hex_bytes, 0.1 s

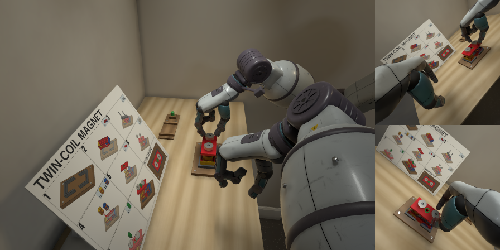R 78 470 699, -1 100 1, -100 -1 -1, 14, tips 21 34 153, 23 82 154, 9 56 78. L 115 416 403, -1 100 0, 90 1 -43, 29, tips 22 -24 154, 22 -92 155, 9 -54 92. Base. Camera 570, 0 54 84, 100 0 0

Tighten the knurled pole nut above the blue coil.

8008037E87F880D79FE008067EC8008008008008007F982E800800800800800800C0D800800800800800800800800800800800800
